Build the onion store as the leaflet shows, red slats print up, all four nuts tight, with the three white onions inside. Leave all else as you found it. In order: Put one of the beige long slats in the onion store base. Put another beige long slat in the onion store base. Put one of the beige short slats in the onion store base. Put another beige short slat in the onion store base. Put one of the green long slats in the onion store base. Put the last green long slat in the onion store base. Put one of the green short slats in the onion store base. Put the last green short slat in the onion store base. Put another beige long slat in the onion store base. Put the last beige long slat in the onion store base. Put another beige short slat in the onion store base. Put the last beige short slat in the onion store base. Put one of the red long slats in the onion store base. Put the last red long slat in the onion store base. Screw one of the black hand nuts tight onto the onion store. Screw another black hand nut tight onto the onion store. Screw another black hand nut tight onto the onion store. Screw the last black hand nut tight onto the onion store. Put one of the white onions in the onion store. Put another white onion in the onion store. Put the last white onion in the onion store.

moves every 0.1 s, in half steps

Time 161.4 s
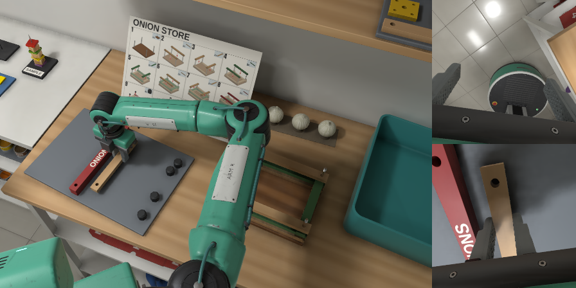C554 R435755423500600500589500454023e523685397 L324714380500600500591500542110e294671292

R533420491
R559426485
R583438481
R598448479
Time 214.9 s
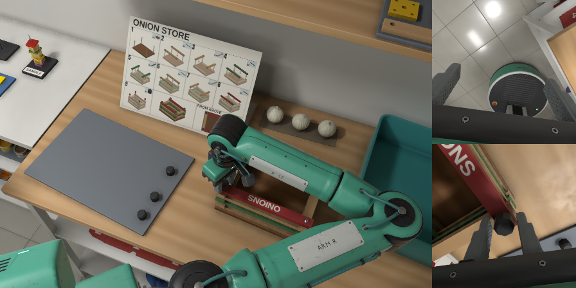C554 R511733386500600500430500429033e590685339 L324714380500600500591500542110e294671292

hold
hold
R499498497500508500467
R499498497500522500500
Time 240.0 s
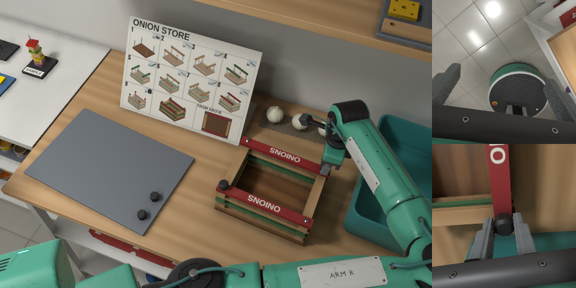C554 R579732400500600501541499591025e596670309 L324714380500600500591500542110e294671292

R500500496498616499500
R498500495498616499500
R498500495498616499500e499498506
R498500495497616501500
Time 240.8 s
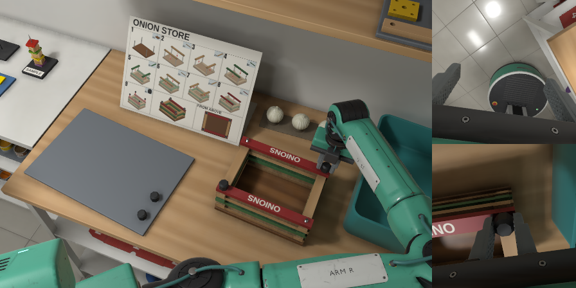C554 R580732401501600501587500451025e596667309 L324714380500600500591500542110e294671292

R498502495500616500500e498494504
R498502495497616501500
R496502494497616501500
R496502494500616500500e498494504
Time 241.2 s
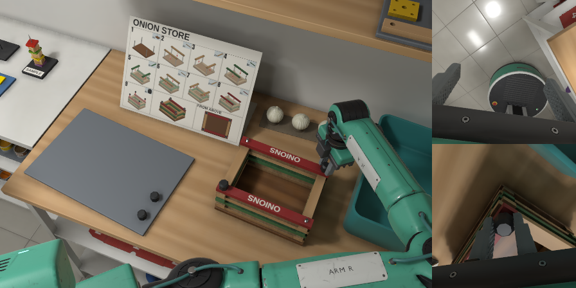C554 R580732400500600501523501403025e595665310 L324714380500600500591500542110e294671292

R496502494498616499500
R498502495498616499500
R498502495500616500500e498492505
R498502495498616499500
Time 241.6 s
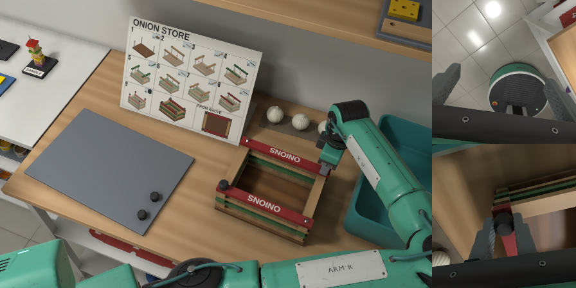C554 R580732400500600501444501417025e595663309 L324714380500600500591500542110e294671292

R497502497498608499500e499498506
R497502497500570500500
hold
hold
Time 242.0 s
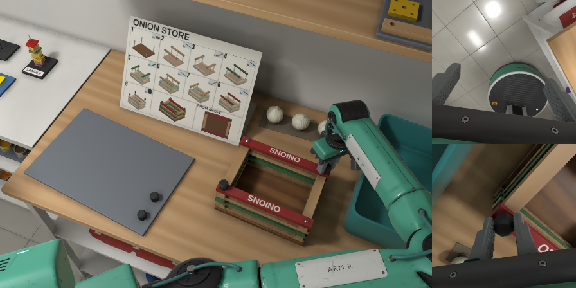C554 R579732400500600501410501456025e595663310 L324714380500600500591500542110e294671292

hold
R497502497500490500510
R497502497500476500508
R499498497500442500500
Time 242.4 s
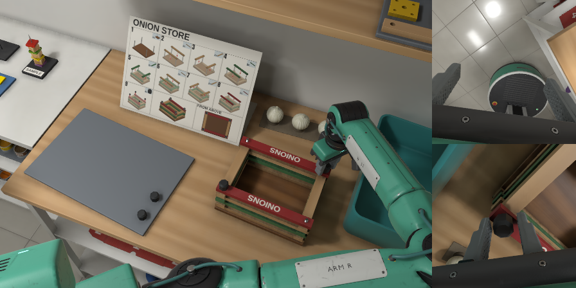C554 R579733400500600501414501449033e595663310 L324714380500600500591500542110e294671292

R499496497500408500500e503514503
R499496497500390500500
R499496497499388502500
R499496497500388500500
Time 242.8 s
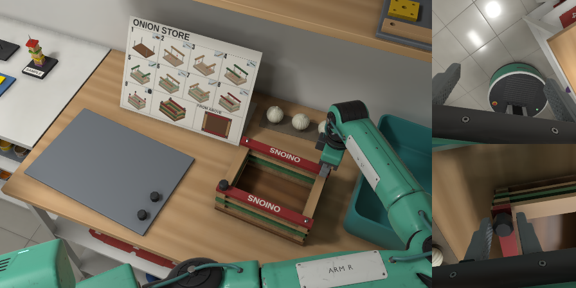C554 R579732400500600500469500405033e595664310 L324714380500600500591500542110e294671292

R499498497502388501500e503512499
R499498497502388501500
R499496497500388500500
R499496497500388500500e501510507
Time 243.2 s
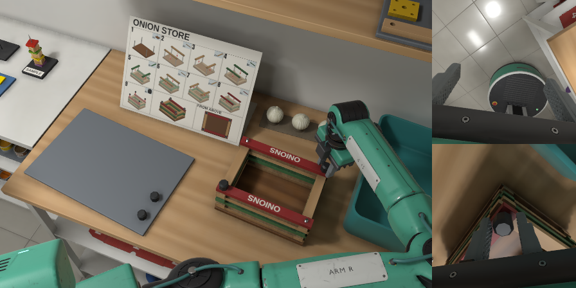C554 R579732400500600500547500412033e595666309 L324714380500600500591500542110e294671292

R499496497500388500500
R499498497502388501500
R500498496500388500500e502510501
R499496497500388500500
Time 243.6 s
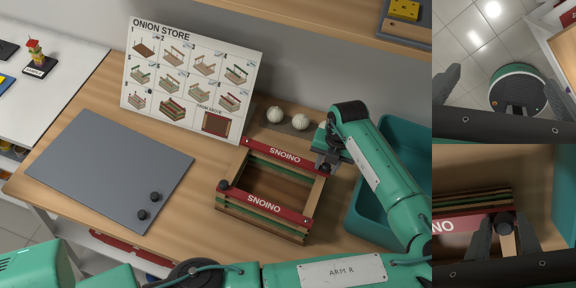C554 R579732400500600501593500463033e596667309 L324714380500600500591500542110e294671292

R498496499500388500500
R499496497502388501500e501508503
R499498497501386503500
R499496497499386502500
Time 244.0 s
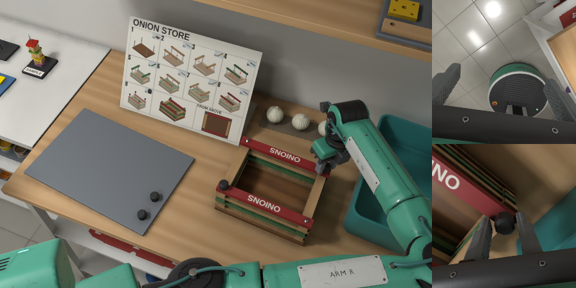C554 R579732400500600501586500551033e596669309 L324714380500600500591500542110e294671292

R499498497500388500500e501508503
R499498497500388500500
R499496497500388500500
R499496497500388500500e501508503
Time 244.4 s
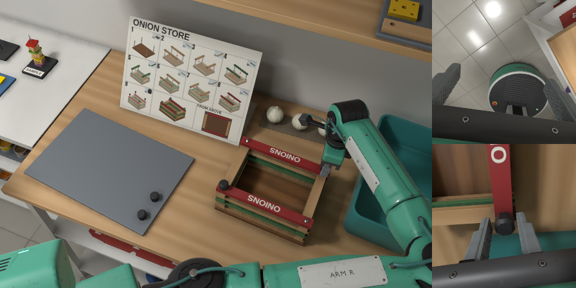C554 R579732400500600500522500598033e596670309 L324714380500600500591500542110e294671292

R499498497502388501500
R499498497502388501500
R499496497500388500500e501506503
R499496497500388500500
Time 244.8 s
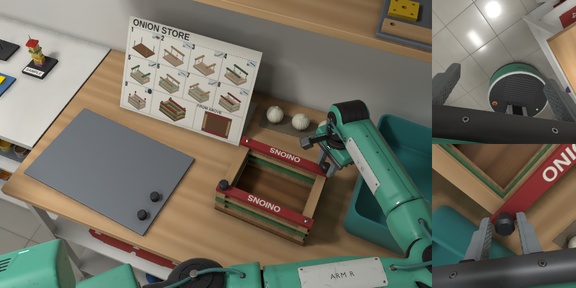C554 R579732400500600501445500583033e596671309 L324714380500600500591500542110e294671292

R498496499500388500500e501512507
R499498497500388500500
R499498497500394500500
R499496497500432500500
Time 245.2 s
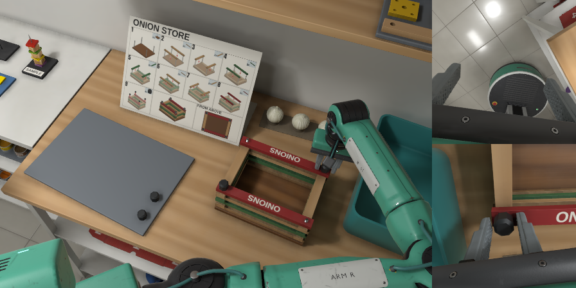C554 R579732400500600501402500519033e596672309 L324714380500600500591500542110e294671292

R499496497500474500500
hold
hold
R499500497500508500467
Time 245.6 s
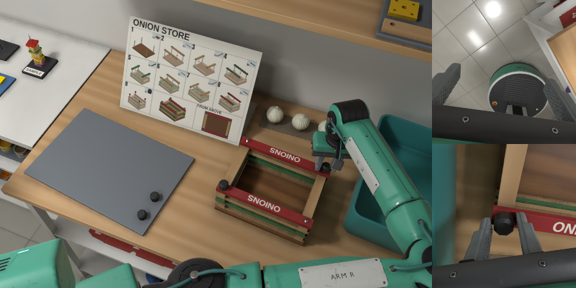C554 R579732400500600501400500508033e596672309 L324714380500600500591500542110e294671292

R501502498500522500500
R501500498500556500500e500504504
R499500497500590500500
R499500497500610500500
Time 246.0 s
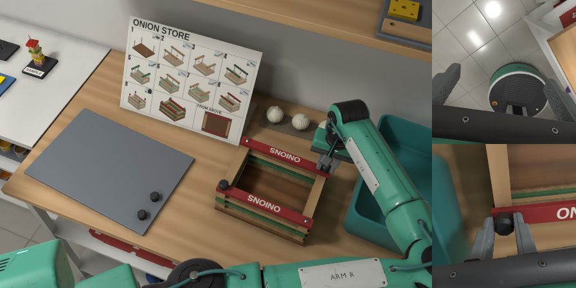C554 R579732400500600500410500544025e596672309 L324714379500600500591500542110e294671292

R500500496500614500500e499496502
R500500496500614500500
R500500496498614499500
R500500496498614499500e499498506
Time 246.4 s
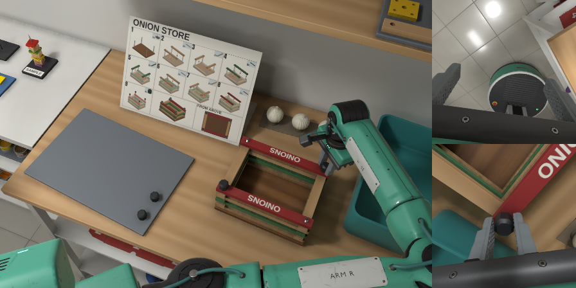C554 R579732400500600501460499592025e596670309 L324714380500600500591500542110e294671292

R500500496498614499500
R500500496498612499500
R500502496498614499500e499498506
R500502496498614499500
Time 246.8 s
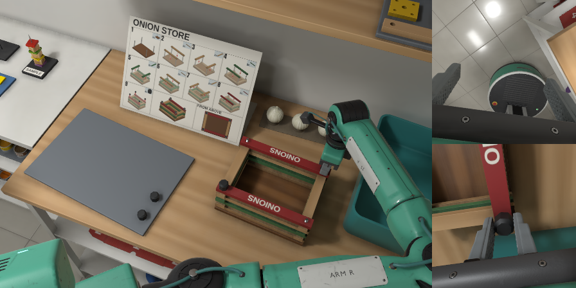C554 R579732400500600501548499587025e596670309 L324714380500600500591500542110e294671292

R500502496498614499500
R501502494498614499500e498498508
R501502494498612499500
R501502494498612499500
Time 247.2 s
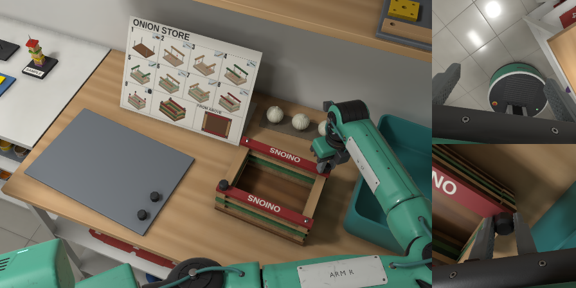C554 R579732400500600501597499525025e596669309 L324714380500600500591500542110e294671292

R501502494498614499500
R501502494498614499500e498496508
R501502494498614499500
R500502496498614499500
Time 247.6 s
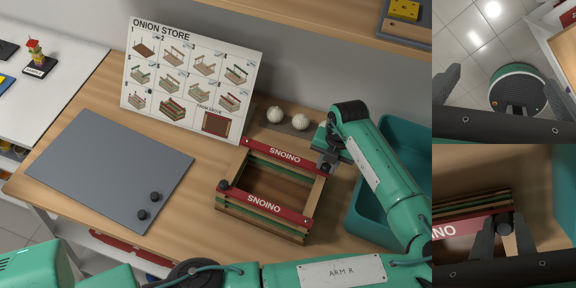C554 R579732400500600501585500447025e596667309 L324714380500600500591500542110e294671292

R498502495497614501500e498496508
R498502495498614499500
R498502495498614499500
R498502495498612499500e499496502
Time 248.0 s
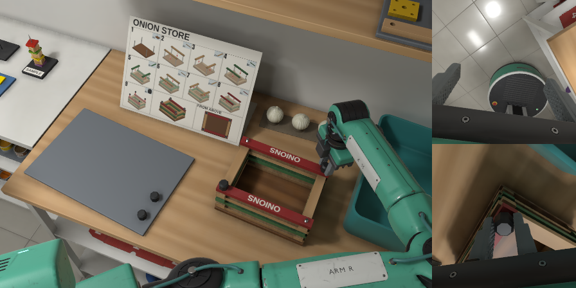C554 R580732400500600501529501404025e595665309 L324714380500600500591500542110e294671292

R500502496498612499500
R500502496498614499500
R500502496498614499500e498490504
R500502496498614499500
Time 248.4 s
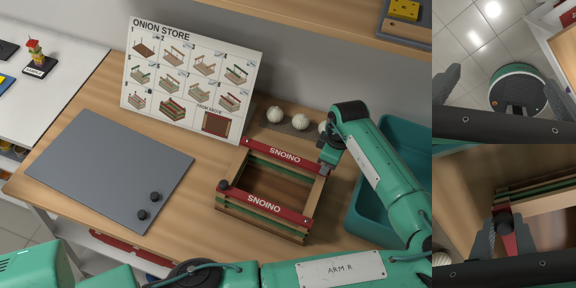C554 R579732400500600501442501418025e595664310 L324714379500600500591500542110e294671292

R500502496498606499500e498496508
R500502496498568499500
R500502496500528500500
hold
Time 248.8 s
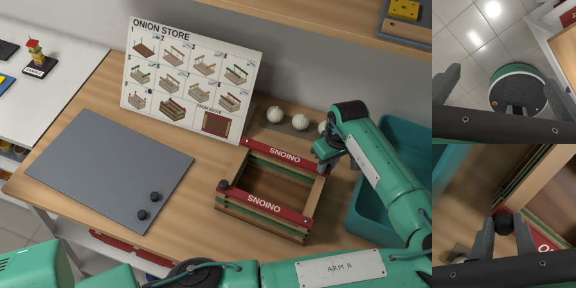C554 R579732400501600501410501456025e595663310 L324714380500600500591500542110e294671292

hold
R500502496500488500510
R500502496499474502508
R500502496500440500500
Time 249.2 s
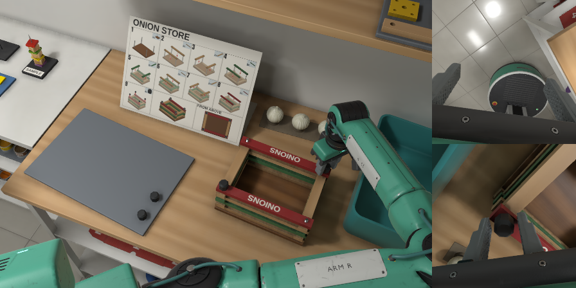C554 R580733400500600500413500450033e595663310 L324714380500600500591500542110e294671292

R499498497500408500500e502512505
R498496499500390500500
R498496499500386500500
R499498497502386501500e503512499
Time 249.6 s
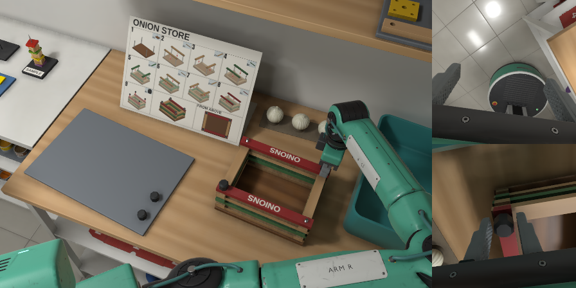C554 R580733400500600500469500405033e595664310 L324714380500600500591500542110e294671292

R499498497502388501500
R499498497500388500500
R499496497500388500500e501510507
R499496497500386500500
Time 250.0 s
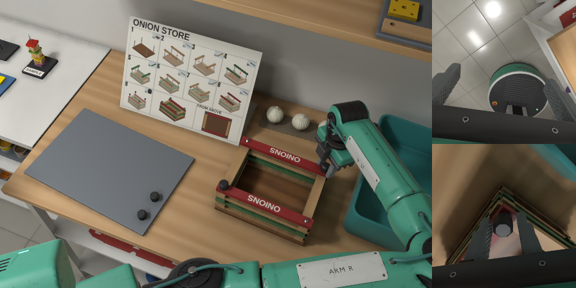C554 R580733400500600500538500408033e595666310 L324714379500600500591500542110e294671292

R499498497502386501500
R500498496500388500500e502510501
R499498497500388500500
R499498497500388500500
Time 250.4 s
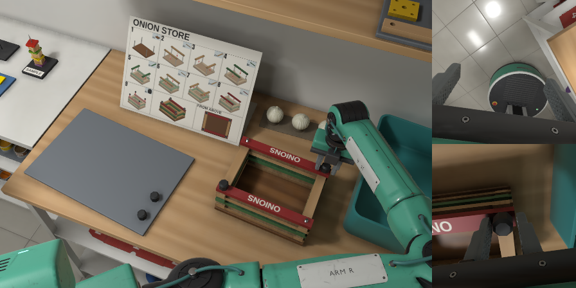C554 R580733400501600500596499474033e596668309 L324714379500600500591500542110e294671292

R499496497502386501500e501510503
R499496497501386503500
R499496497499388502500
R499498497500388500500e501510507
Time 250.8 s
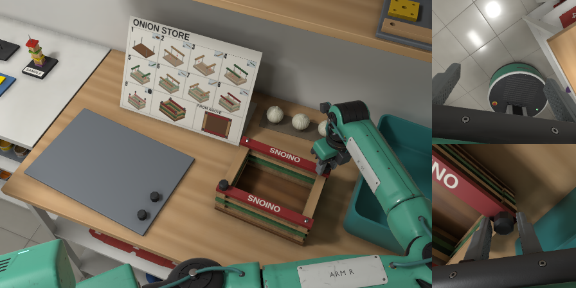C554 R580733400500600500585500552033e596669309 L324714379500600500591500542110e294671292

R498498499500386500500
R499498497502386501500
R499498497502388501500
R499496497500388500500e501510503
